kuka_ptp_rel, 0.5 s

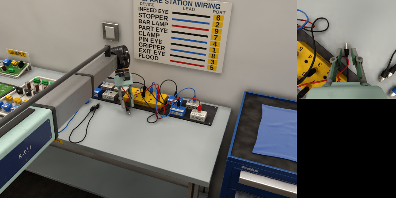R joints -8 85 231 231 -18 -109 -38, 879 48 39, -36 -34 -87, -68 73 0, 28. Torso joints 684. Base. Camera -130 -475 753, 79 33 -52, 39 -92 1

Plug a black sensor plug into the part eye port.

PTP_REL {A1 0.01, A2 -0.67, A3 0.7, A4 0.7, A5 0.06, A6 0.64, A7 0.20}
